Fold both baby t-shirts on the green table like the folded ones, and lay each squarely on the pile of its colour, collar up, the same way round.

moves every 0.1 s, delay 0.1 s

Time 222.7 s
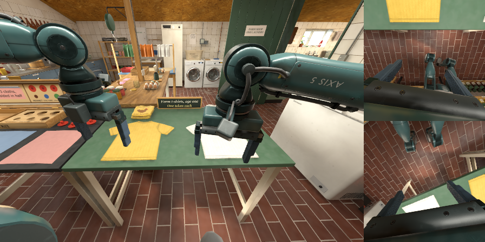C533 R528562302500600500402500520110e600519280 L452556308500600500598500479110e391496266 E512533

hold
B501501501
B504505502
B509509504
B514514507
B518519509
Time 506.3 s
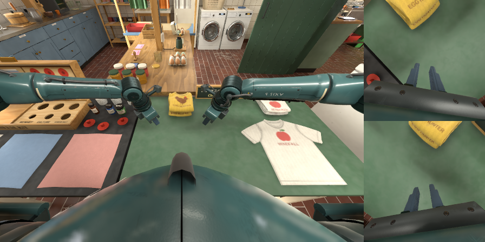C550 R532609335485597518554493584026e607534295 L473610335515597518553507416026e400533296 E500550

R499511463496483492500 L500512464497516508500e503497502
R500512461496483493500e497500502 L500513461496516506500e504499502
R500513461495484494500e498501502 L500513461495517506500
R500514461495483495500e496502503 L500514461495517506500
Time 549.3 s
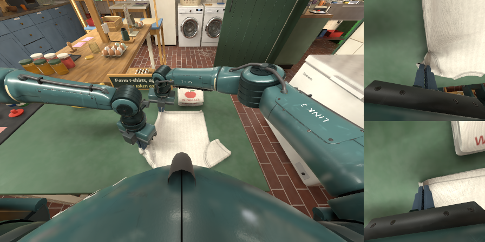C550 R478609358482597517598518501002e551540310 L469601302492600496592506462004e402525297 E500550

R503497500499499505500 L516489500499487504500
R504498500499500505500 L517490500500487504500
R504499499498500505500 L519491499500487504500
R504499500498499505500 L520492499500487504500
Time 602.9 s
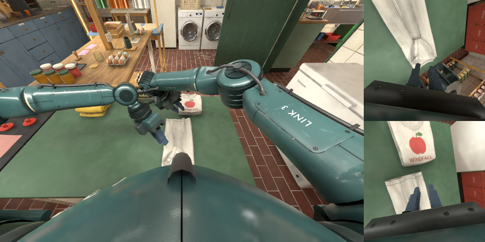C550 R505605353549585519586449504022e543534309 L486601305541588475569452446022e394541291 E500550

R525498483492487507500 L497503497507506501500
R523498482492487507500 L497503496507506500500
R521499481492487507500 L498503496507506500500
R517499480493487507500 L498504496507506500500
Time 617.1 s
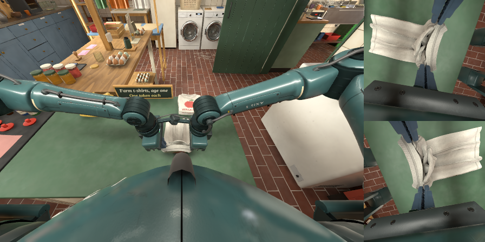C550 R514608309491599506500494600003e591529304 L486607308521598506500506400002e402535297 E500550

R500489523 L499490523498500500500
R499493525498500500500 L500494524498500500500
R500497525497500500500 L500497525497500500500
R500501525496500500500 L500501525496500500500
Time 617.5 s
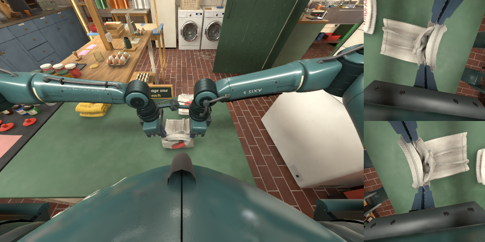C550 R513604319491600503500497600003e590529304 L486603318521598503500503400002e403534298 E500550

R499503525496500500500 L500504525496500500500
R499506524496500500500 L499506523496500500500e510503507
R500508524496500500500 L499507523496500500500e511503507
R500509524495500500500 L499509523495500500500e514506508
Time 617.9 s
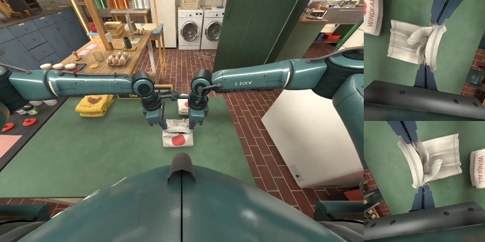C550 R514606330491600496500504600003e586532306 L486605328521598497500496400002e407535301 E500550

R500511522495500500500 L499511523495500500500
R500512522495500500500 L500513522495500499500
R499515520496500500500 L500515520495500500500
R500517519496500500500 L500517518495500500500
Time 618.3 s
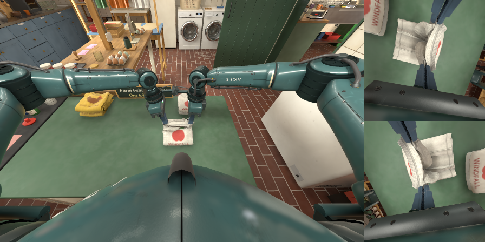C550 R514610339491599488500512599003e580537308 L486609338521597489500488401002e414539304 E500550

R500518519495500500500 L500517518495500500500
R500517519494500500500 L499518517495500500500
R499517517495500500500 L499517517495500500500
R500515513496500500500 L500515513495500500500
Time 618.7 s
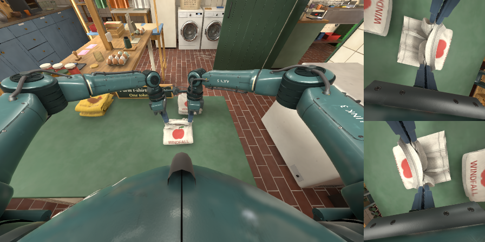C550 R513617347491598480500520598003e572544309 L486617345521596481500480402002e422545306 E500550

R500511509496500500500 L500511509496500500500
R500505505 L500506504
R500502501
hold
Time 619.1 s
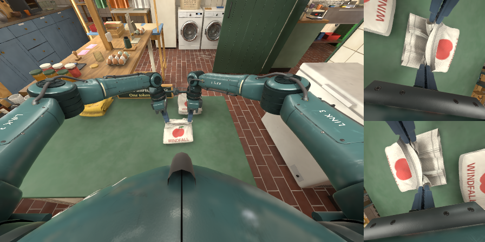C550 R513621350491597476500524597003e567547309 L486621349521595476500476403002e426548307 E500550

hold
hold
hold
L500499500
hold
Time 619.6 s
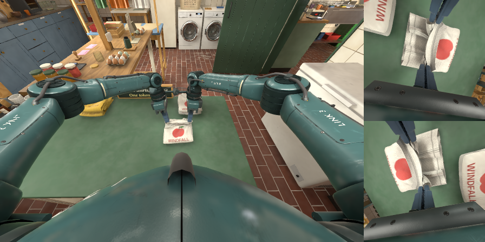C550 R513621350491597476500524597003e567546309 L486621349521595476500476403002e426548307 E500550

hold
hold
R500501501499500500500 L500501501499500500500
R500502501 L499502502
R500504502498500500500 L500504503498500500500
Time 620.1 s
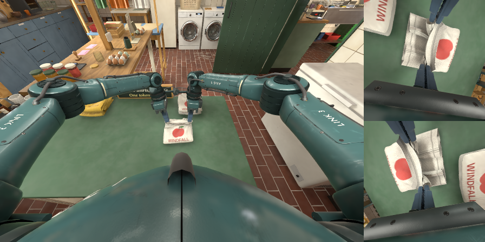C550 R513622350491596475500525597003e566547309 L486621349521595476500475403002e427548307 E500550

R500505502498500500500 L500505504497500500500
R500506502498500500500 L500506504497500500500
R501506503498500500500 L499506504497500500500
R501506503497500499500 L499506505497500500500
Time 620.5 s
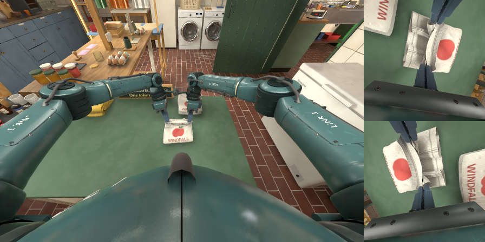C550 R514624351491596472500528596003e563549309 L485623351521594472500471404002e431551308 E500550

R500506503 L500505505497500500500
R500505502498500500500 L500504503
R500503502499500500510 L500503502499500500511
hold
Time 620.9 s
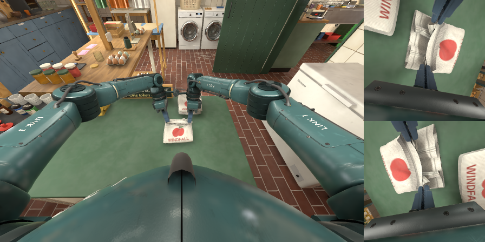C550 R514626352491595469500531595009e558551309 L485625352521593469500468405004e436552308 E500550

R500501501500500500500 L500501501499500500500
R500500502 L500500502
R500499504 L500499504
R501497506 L498498506
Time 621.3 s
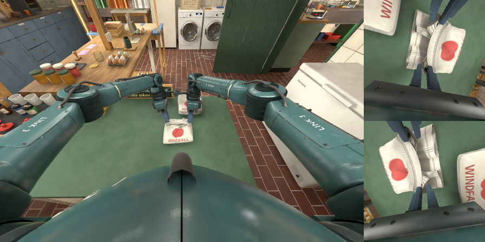C550 R514626353491595469500531595013e557551309 L485625353521592468500467406013e438553308 E500550

R503497507 L497496507
R505495509 L495494508
R508493509 L493492509
R510490508 L490491508
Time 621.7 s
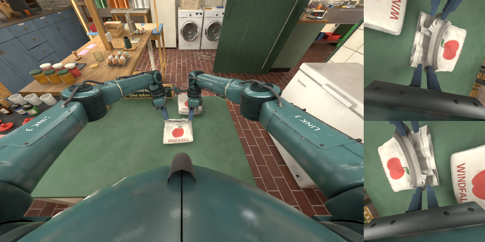C550 R516624356491595469500531595013e554551309 L483623357521592468500467406013e440552309 E500550

R512489506 L488489506
R512488504 L488489504e493490500
R511488502500500500504 L489489502500500500504
R508490501 L492491501
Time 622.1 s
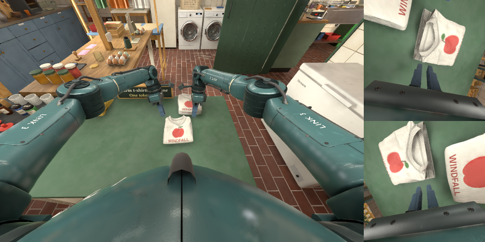C550 R521619358491595469500531595013e557548309 L478618359521592468500467406015e438549309 E500550

R506494500 L494494500500500500500
L497496500
R501499500
hold
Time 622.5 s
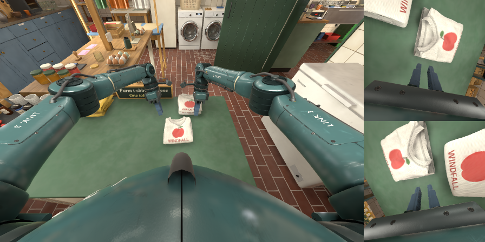C550 R522618358491595469500531595017e560547310 L477617359521592468500467405017e436548309 E500550

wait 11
L499499500
R500499500e502501501 Le497502500
Re504503501 L500499500e495505500
Re505505501 Le495507501
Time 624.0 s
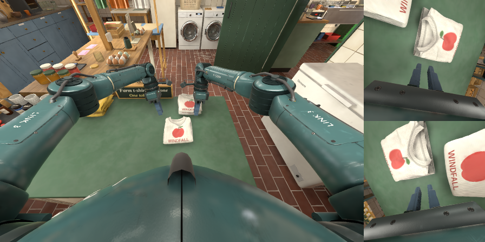C550 R522616358491595469500531595017e560547310 L477615359521592468500467405017e435548309 E500550

Re505506501 Le495507501
Re505507501 Le495508501
Re505508501 Le495509500
Re505508501 Le496508500
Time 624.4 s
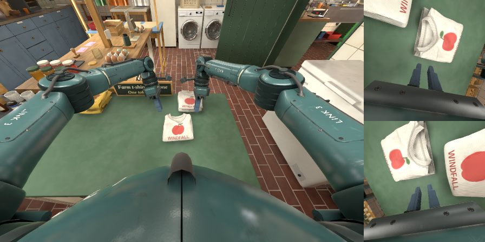C550 R522609358491595469500531595017e563542310 L477608359521592468500467405017e433544309 E500550

Re504509501 Le496509500
R500500499e504510500 Le496511500
Re503509500 Le497509500
Re502508500 Le499508501
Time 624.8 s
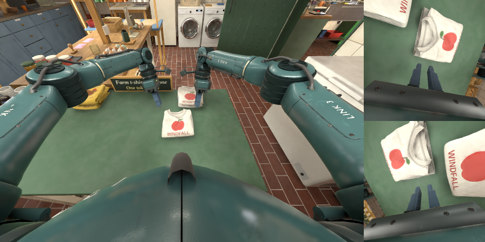C550 R522600358491595470500531595017e564538310 L477599359521593468500468405017e431539309 E500550

R500500500 L500501500
R500501500
hold
hold
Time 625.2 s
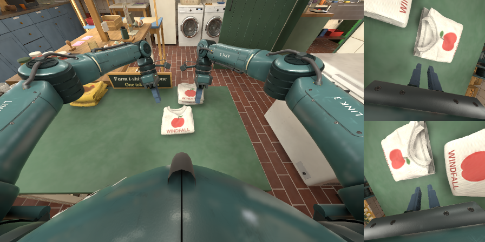C550 R522596358491595469500531595017e565535310 L477596359521592468500467405017e431537309 E500550

hold
hold
hold
R499500500500503500500 L501500500500497500500
R499500499501507500500 L502500500501493501500
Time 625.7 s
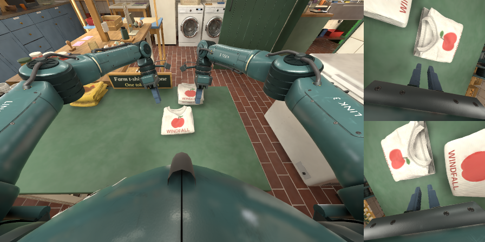C550 R522597358491595470501531595017e565535310 L477596359521592468502467406017e431537309 E500550

R499500499502511499500 L502500499502489502500
R498500500503514499503 L502500499502486502503
R497500500503516499500 L502500499502485502500
R497500500503517500500 L502501499502485502500
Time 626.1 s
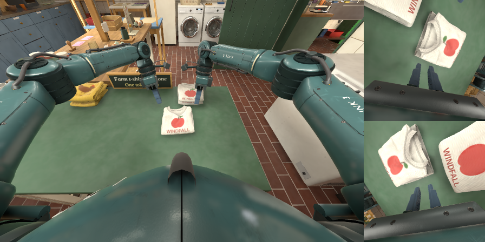C550 R521597358487596475520527594020e571534310 L478596358524594475521470407020e425536308 E500550

R497501500503516500500 L502501499502485502500
R498501500503516499500 L502501499502484502500
R498501499503516499500 L502501499502484502500
R497501499503516500504 L502501499502485502504
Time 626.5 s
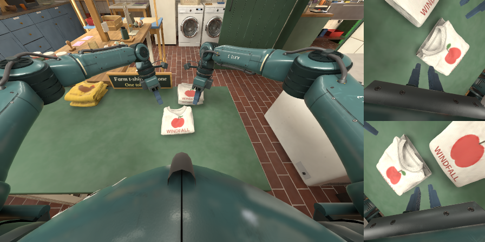C550 R520597358483597484542522588020e577533309 L479596358526595484542474413020e420535306 E500550

R497501500503516500500 L502501499502485502500
R497501500503516499500 L502501499502485502500e492492496
R497501500503516499500 L502501499502485502500
R497501499503516500500 L503501499502484502500
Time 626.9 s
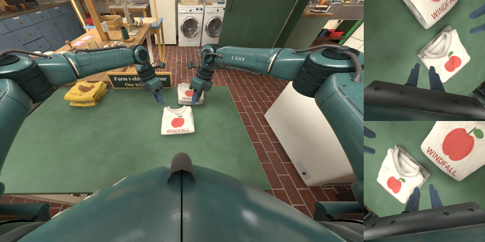C550 R519597358481598493562518576024e580531308 L480596357525597493561479424024e416532305 E500550

R497501499502516501500 L503501499502484501500
R497501499502516502504 L502502499502485499505
R495502499502515503500 L503503499502485498500
R495502499502515503500 L503503498501484498500
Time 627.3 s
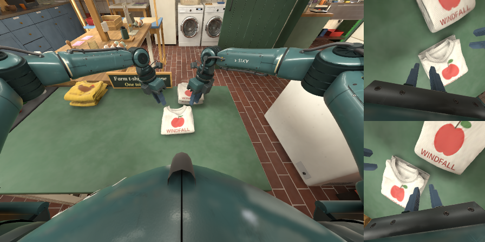C550 R517598358478598501578517561028e584530307 L481597357526596502577480439029e413531304 E500550

R495503499502516503500 L503503499501484498500
R496503499502516503500 L503503499502484497500
R496504499502516503500 L503504499502484497500
R496503499502516503500 L503503499502484498500e495496497
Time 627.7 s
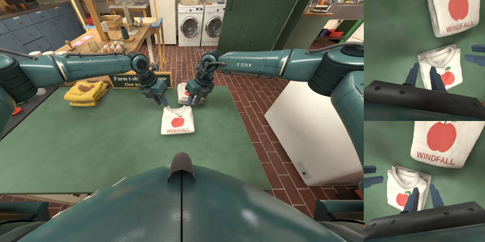C550 R515599357475596510589519541028e587529306 L482598356528595511589478459029e410531302 E500550

R496503499502516503500 L503503499502485498500
R497504499502515504506 L502504499502485498505
R497507499502515504500 L501507499501484497500
R498509500502515504500 L501509500501485497500e497498498
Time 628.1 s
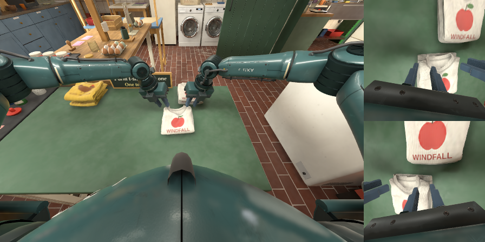C550 R514601357474595519595523521034e588528305 L483600356528594520595476480034e409530301 E500550

R498509500502513504500 L501509500501488497500
R499508500501509503500 L502507500501491498500
R500505500500504502500 L501505500501495499500
R499502500500501501500
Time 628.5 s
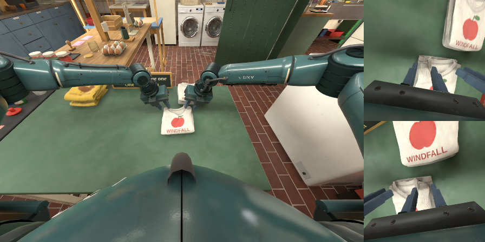C550 R513604357472593525596527508034e589529305 L484604356528593525596473493034e409530301 E500550

L500500500500500500500
hold
R500501500 L500501500
R501506500 L501506500
R502512500 L501511500
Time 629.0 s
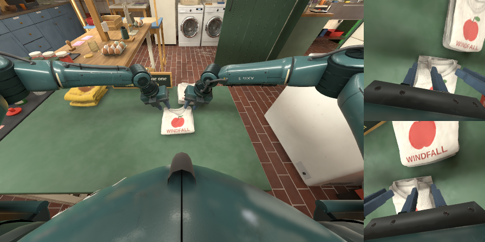C550 R513605357472593525596527508034e589530305 L484604356528593525596473493034e409531302 E500550

R502515500 L502514500
R502513500 L502513500
R501508500 L501509500
hold
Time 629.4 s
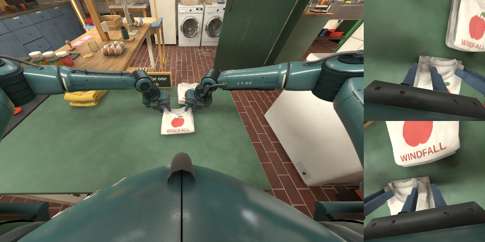C550 R514610357472593525596527508034e589533305 L485609355528593525596473493034e410534302 E500550

hold
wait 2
R500501501 L501501500
R500503501 L501503501
R500504501 L501504501
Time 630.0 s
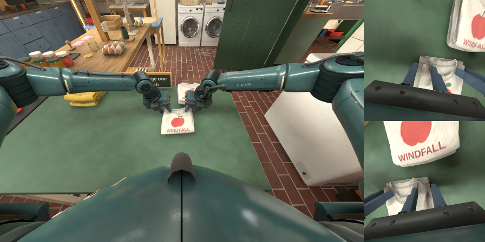C550 R514611357472593525596527508034e589533305 L485610356528593525596473493034e410534302 E500550

R499503501 L501503501
R499502501 L501502500
R499502500 L501502501
R500503500 L501503501
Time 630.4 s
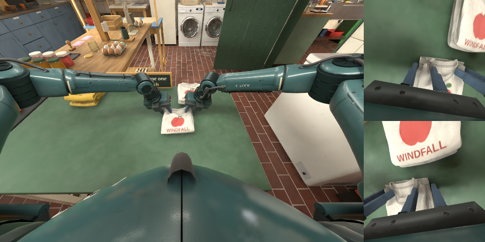C550 R514612357472593525596527508034e588534305 L485611356528593525596473493034e411535303 E500550

R499503501 L500503501
R499503501 L500503501500500500497
R499503501500500500494 L500503501500500500494
hold
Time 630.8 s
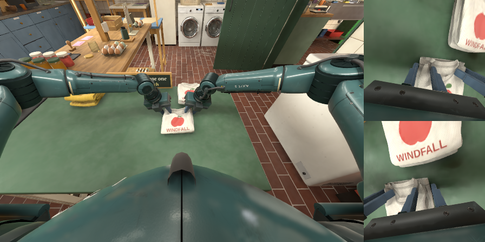C550 R514612358472593525596526508033e588534306 L485612356528593525596473492029e411535303 E500550

L501502501
hold
R500502501500500500494 L501502501500500500494
R500503501
